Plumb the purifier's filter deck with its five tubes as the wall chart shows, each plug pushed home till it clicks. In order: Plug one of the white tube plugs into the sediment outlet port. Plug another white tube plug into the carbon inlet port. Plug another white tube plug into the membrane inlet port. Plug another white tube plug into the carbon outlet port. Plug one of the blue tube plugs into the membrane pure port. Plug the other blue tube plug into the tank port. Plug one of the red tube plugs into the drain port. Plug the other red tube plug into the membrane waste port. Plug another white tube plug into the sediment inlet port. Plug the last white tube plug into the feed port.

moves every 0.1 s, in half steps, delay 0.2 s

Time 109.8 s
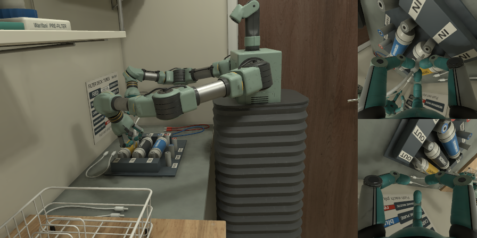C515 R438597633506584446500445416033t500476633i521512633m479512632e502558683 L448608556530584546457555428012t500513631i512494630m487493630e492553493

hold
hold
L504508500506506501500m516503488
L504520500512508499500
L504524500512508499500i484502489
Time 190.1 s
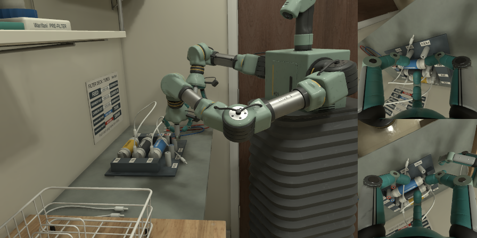C515 R512577562483595473415472456033t500476633i521512633m479512632e528527647 L497595537502590543495543410032t500524633i521487632m479487633e545565466

R495544504486546479500
R495546504486546479500
R494548504487546478500
R494550504487546478500
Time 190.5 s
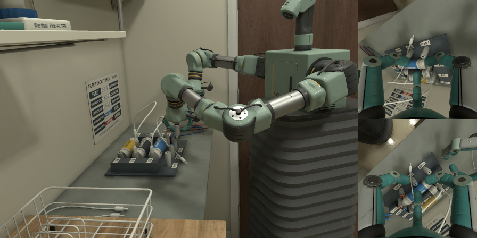C515 R511584563486594470404479481033t500476633i521512633m479512632e529531650 L497595537502590543495543410032t500524633i521487632m479487633e545565466

R491552504489546478500
R494556504489546478500
R494560504489546477500
R492564503489546477500
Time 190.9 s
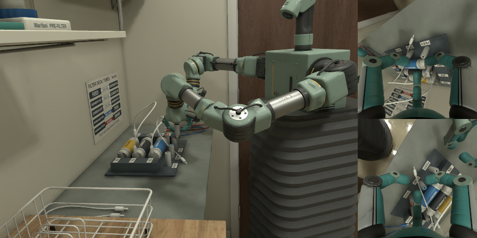C515 R510592563489593466401491506033t500476633i521512633m479512632e531536652 L497595537502590543495543410032t500524633i521487632m479487633e545565466

R490568502489546477500
R488572501489544477500
R487578500489544477500
R486580497489542477500
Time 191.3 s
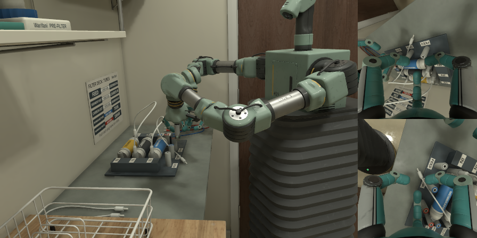C515 R508602564492593463405504531033t500476633i521512633m479512632e531542653 L497595537502590543495543410032t500524633i521487632m479487633e545565466

R484584496491534482500
R483582494495524488500
R483576494
R484562492
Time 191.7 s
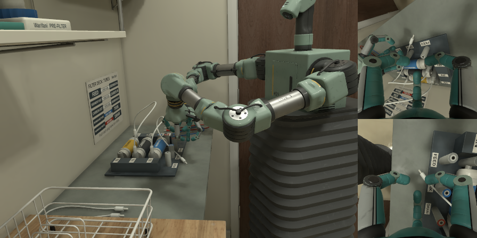C515 R506615564495591459416518551033t500476633i521512633m479512632e532549653 L497595537502590543495543410032t500524633i521487632m479487633e545565466

R490540493
R496520495500500500500
hold
hold
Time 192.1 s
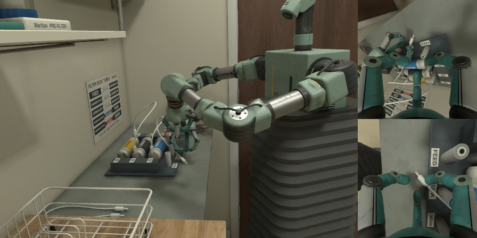C515 R503626563495591459419521555033t500476633i521512633m479512632e531555651 L497595537502590543495543410032t500524633i521487632m479487633e545565466

hold
hold
hold
R502496496
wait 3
